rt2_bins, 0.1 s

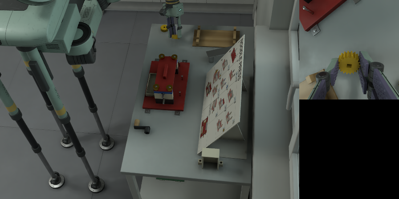R 581 298 56, 9 -43 -90, -82 48 -31, 33. Base. Camera 840 -1179 1560, -17 57 -80, 98 15 -11

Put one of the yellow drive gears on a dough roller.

0 127 116 129 105 147 142 201 128 128 128
